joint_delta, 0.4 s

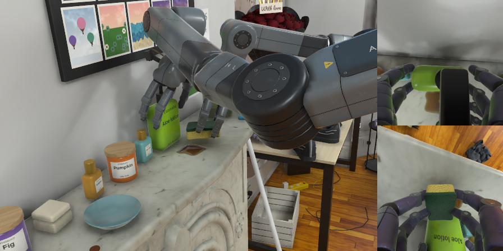R joints 51 33 -48 89 -129 84 105, 706 -70 56, 33 14 -93, -41 91 -1, 46, tips 22 -32 176, 22 34 176, -22 33 177, -22 -33 176. L joints 64 16 -51 67 -137 80 -51, 814 -8 113, 44 -12 -89, 1 -99 14, 112, tips 22 69 176, 22 -63 176, -22 -66 176, -22 65 176. Torso joints 879. Camera 251 774 417, 49 -80 -35, -86 -50 -7

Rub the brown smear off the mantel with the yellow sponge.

R503495497484529486419485t500504499i500495499m500497499r500503499 L500500500500501500500485t500494500i500512501m500514501r500486501
